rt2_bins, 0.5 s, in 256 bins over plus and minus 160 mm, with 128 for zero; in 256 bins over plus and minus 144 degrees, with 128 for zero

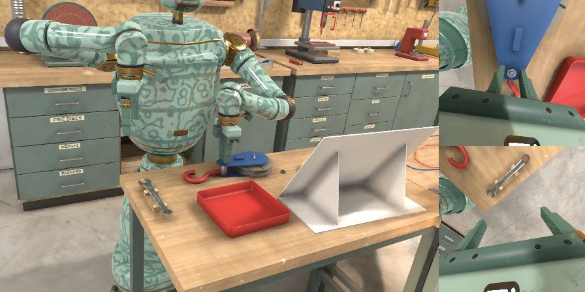R 438 -296 244, 0 1 -100, 87 -50 0, 110. L 393 43 64, 0 0 -100, 99 -15 0, 29. Base. Camera 1382 -643 622, -76 51 -40, 52 85 8

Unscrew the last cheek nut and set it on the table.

0 128 128 128 128 128 128 0 128 128 128 128 128 133 255 128 128 128
